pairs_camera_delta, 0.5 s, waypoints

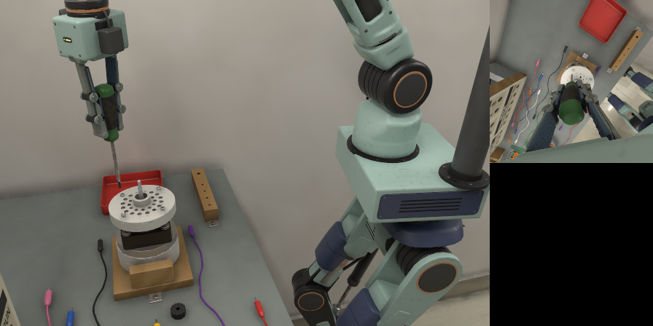R -239 -72 767, 0 87 50, 52 -43 74, 26. Base. Camera 642, 0 -86 -51

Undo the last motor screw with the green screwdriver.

position x=-1 y=-8 z=+11 rotation rx=+0.1 ry=+43.6 rz=+24.8 grip=-26 | base forward=+0 left=+0 turn_left=+0.0
